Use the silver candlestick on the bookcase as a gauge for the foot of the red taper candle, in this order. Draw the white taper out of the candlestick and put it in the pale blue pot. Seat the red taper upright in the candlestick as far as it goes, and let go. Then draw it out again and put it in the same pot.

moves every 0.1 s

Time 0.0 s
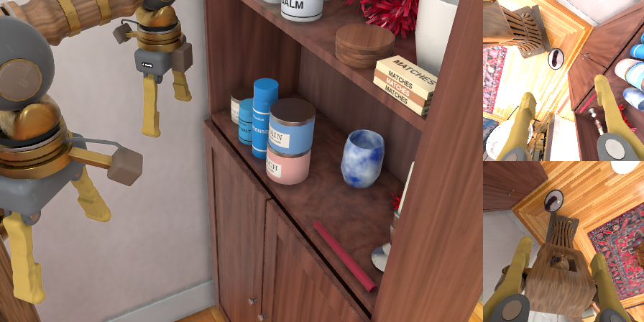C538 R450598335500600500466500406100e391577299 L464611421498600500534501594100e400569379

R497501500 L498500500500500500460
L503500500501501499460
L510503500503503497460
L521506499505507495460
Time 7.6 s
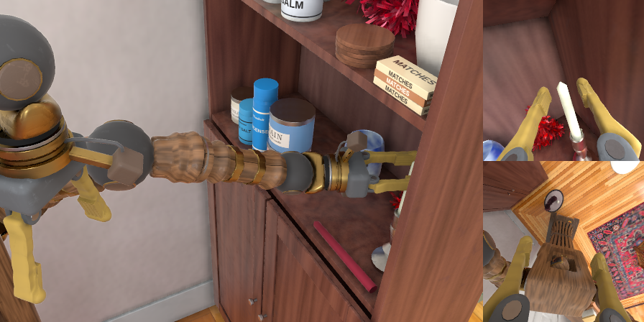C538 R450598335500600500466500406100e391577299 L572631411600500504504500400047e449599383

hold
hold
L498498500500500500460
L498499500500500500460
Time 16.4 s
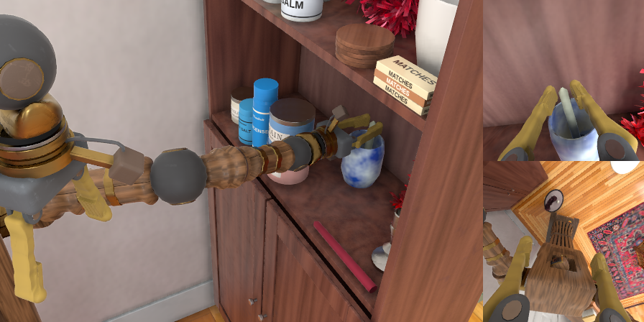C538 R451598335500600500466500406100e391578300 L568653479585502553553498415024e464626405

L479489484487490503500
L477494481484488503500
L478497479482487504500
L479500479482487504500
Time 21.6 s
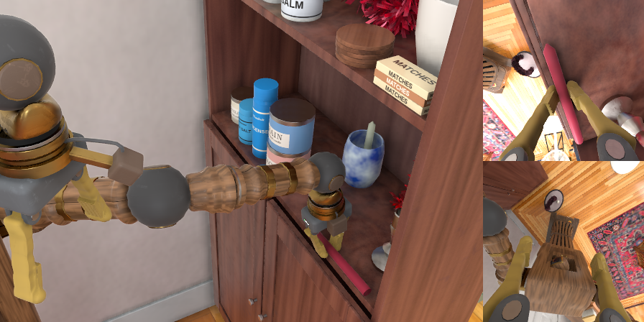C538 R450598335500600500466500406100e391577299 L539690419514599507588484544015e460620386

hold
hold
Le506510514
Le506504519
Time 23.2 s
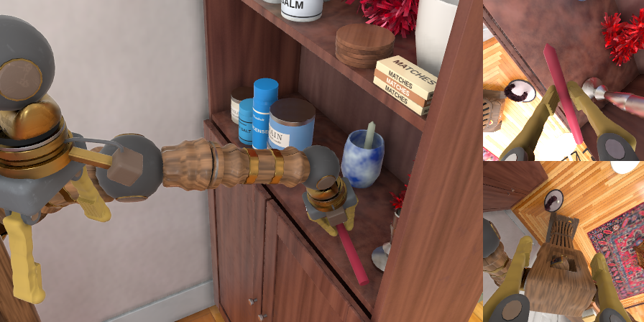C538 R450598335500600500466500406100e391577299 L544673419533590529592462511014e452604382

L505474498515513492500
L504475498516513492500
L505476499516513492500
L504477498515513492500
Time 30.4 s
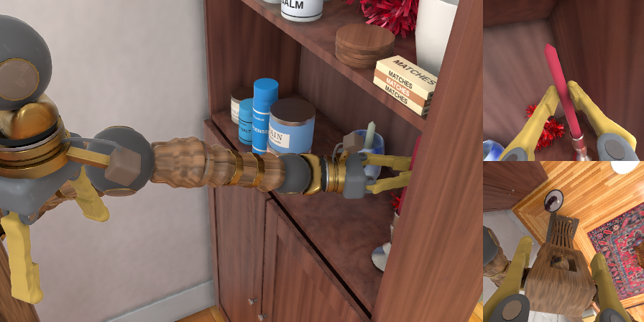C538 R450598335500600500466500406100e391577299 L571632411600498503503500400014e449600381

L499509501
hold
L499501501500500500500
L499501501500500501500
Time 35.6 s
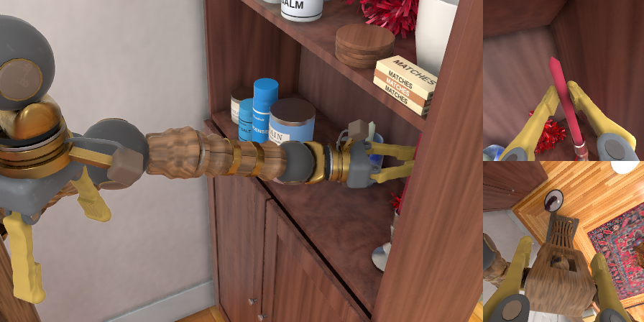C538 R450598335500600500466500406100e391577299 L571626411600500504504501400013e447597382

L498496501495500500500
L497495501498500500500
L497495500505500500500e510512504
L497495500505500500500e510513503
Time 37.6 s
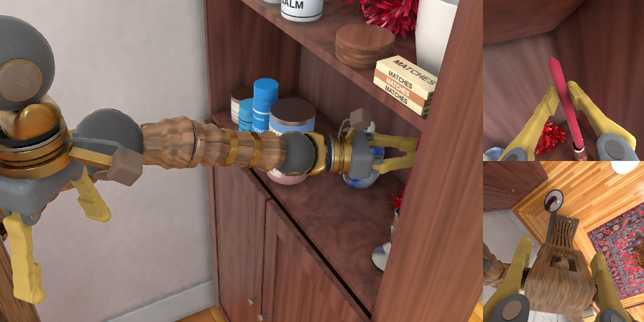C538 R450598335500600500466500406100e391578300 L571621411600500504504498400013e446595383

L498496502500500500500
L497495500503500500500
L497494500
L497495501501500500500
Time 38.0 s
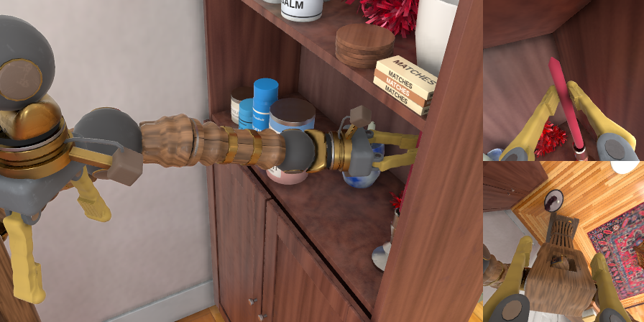C538 R450598335500600500466500406100e391578300 L571620411600500504504500400013e445594383

L498497501
hold
hold
hold
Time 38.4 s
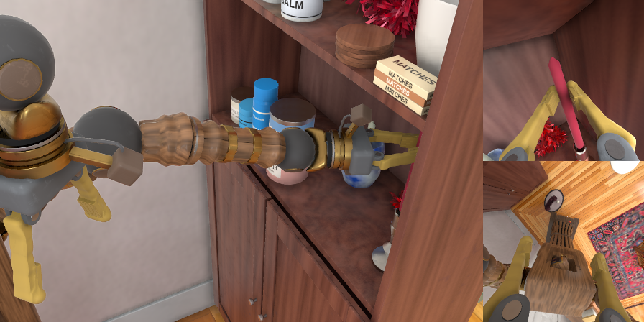C538 R450598335500600500466500406100e391578300 L571619411600500504504500400013e445594384

L496499509501499499500
L494500519501497499500
L490501535501494498500
L488501547501491498500e515514511
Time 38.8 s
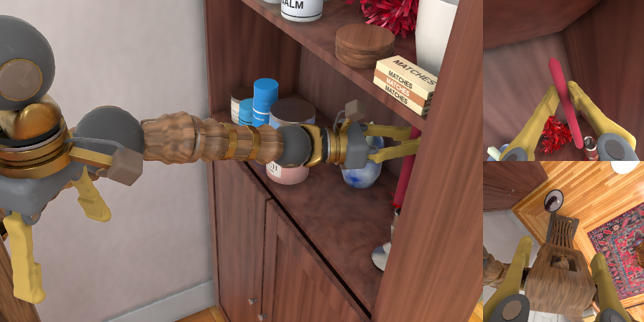C538 R450598335500600500466500406100e391578300 L570620419600499508508501400013e446594384

L486500557501489497500e516514514
L486500562501488497500
L486500564500488497500
L487499565500488498500
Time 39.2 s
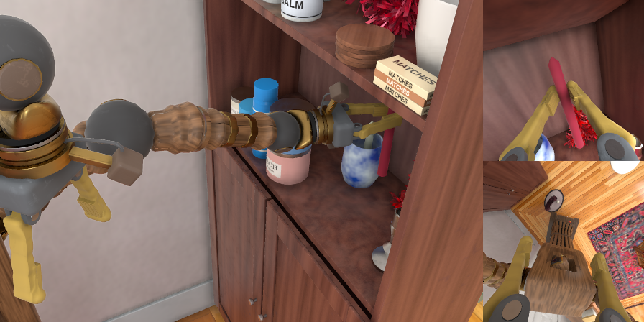C538 R450598335500600500466500406100e391577299 L565620441597496522522501403013e448595390

L488498565500487498500
L489497565500486499500
L492496564499485499500e520525522
L495500561499484500500e521530521
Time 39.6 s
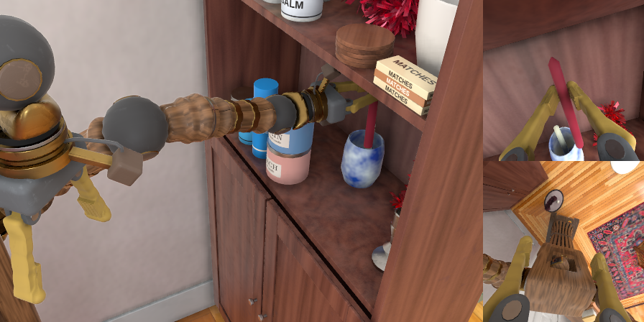C538 R450598335500600500466500406100e391577299 L563620464592495539539500408013e452598397

L500517547499484502500
L504537529498486503500
L504553513498490502500
L500558505499493501500
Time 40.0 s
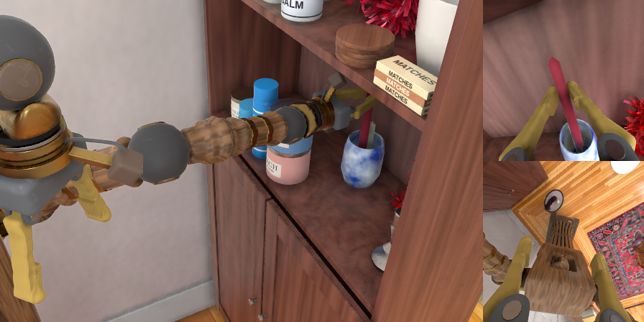C538 R451598335500600500466500406100e391577299 L565634475585499553553500415013e459610399

L496554503
L494545503500497501500e514549495
L494532502
L495521502
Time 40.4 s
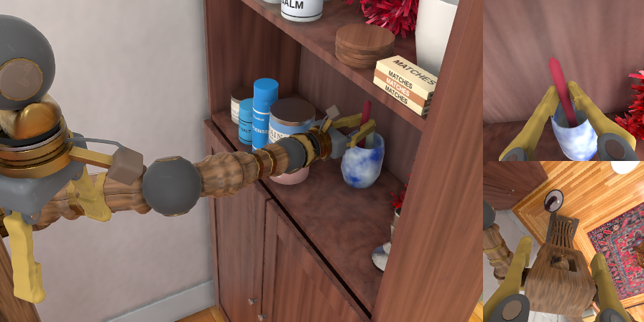C538 R450598335500600500466500406100e391577299 L564650475583500555555500417013e463624396

L495512502500499500500
L496508502
hold
hold
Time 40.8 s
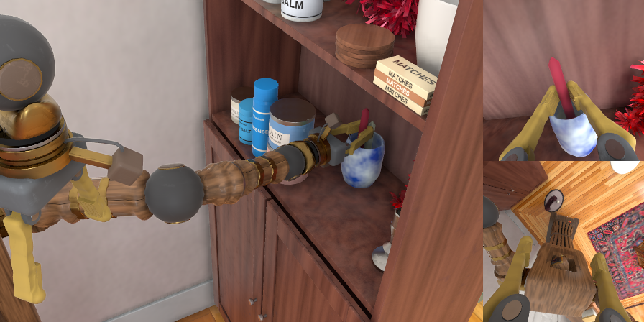C538 R450598335500600500466500406100e391577299 L564654475583500556556500417013e464627395

hold
hold
hold
L496497502500500499513
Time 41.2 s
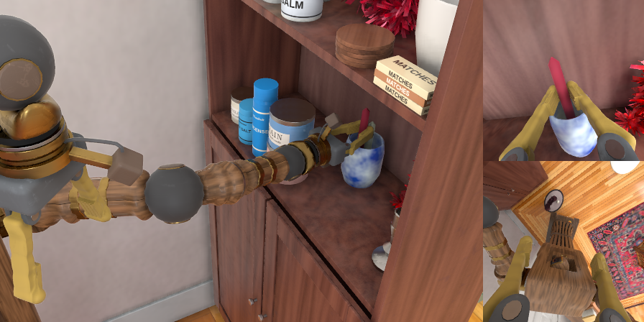C538 R450598335500600500466500406100e391577299 L564654475583500556556500417013e464627395

hold
hold
hold
L496497501
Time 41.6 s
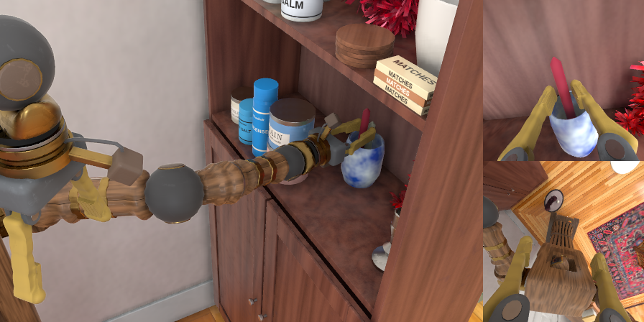C538 R450598335500600500466500406100e391577299 L564654475583500555555500417026e464627395

L492495498
L486492493
L478489486500499500500
L471486479
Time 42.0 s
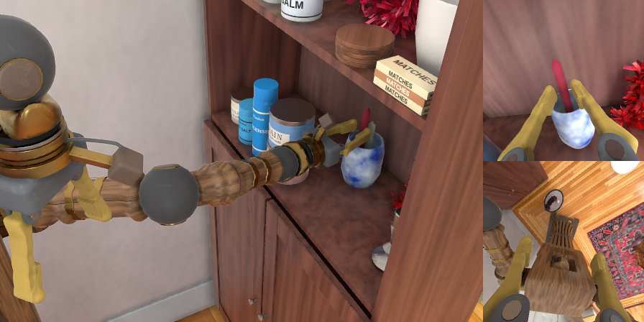C538 R450598335500600500466500406100e391577299 L559652471583500556556500417026e463624391

L464483475
L459482474500499500540e484484465
L458483477500500500540e483484468
L461485481501500500540e484487473
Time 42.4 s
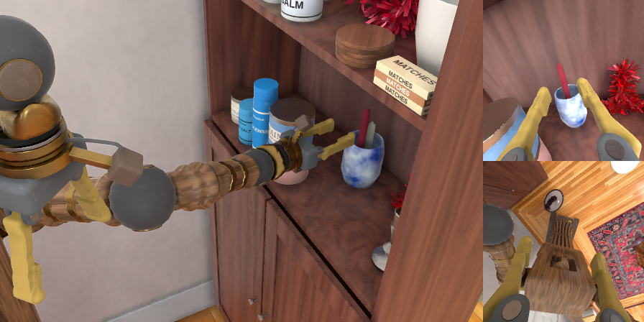C538 R450598335500600500466500406100e391578299 L546646462583500556556500417057e456614379

L469488487e489494480
L478492491500500500500e493500486
L488495496e499506492
Le503509497
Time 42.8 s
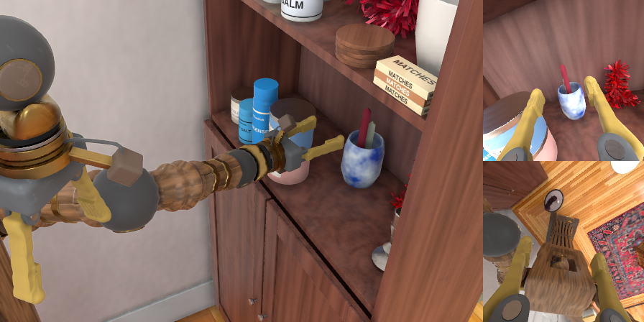C538 R450598335500600500466500406100e391578299 L539644458583500556556500417070e451609373

hold
hold
hold
hold
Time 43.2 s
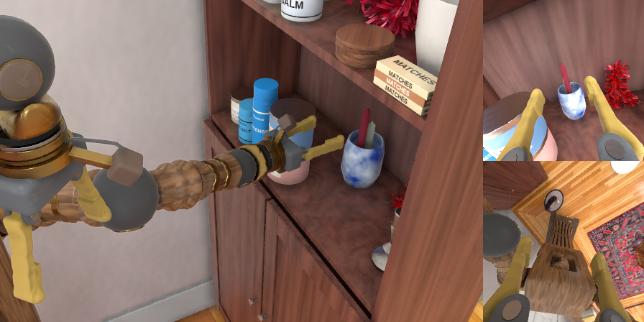C538 R450598335500600500466500406100e391577299 L539644458583500556556500417070e451609373

hold
hold
hold
hold
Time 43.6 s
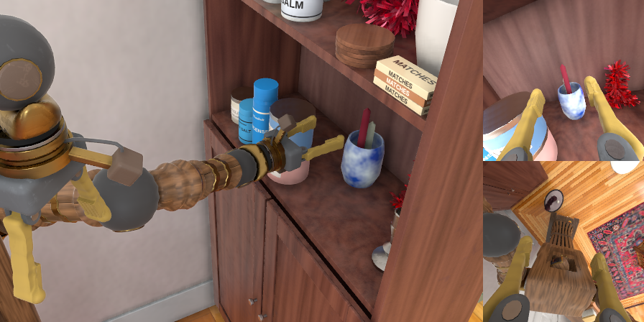C538 R450598335500600500466500406100e391577299 L539644458583500556556500417070e451609373

hold
hold
hold
hold
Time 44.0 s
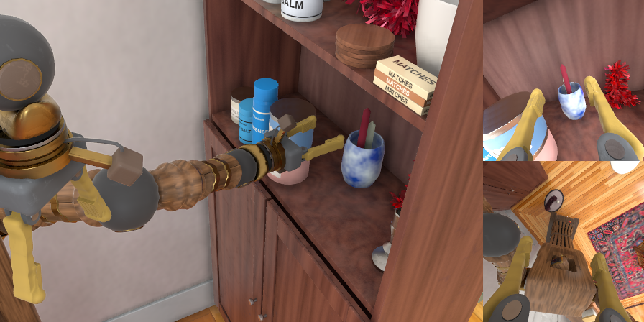C538 R450598335500600500466500406100e391577299 L539644458583500556556500417070e451609373

hold
hold
hold
hold
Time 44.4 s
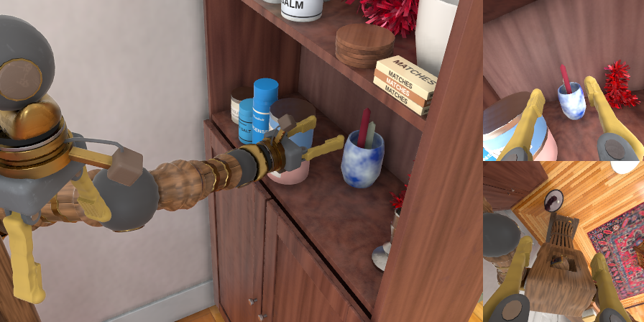C538 R450598335500600500466500406100e391577299 L539644458583500556556500417070e451609373

done
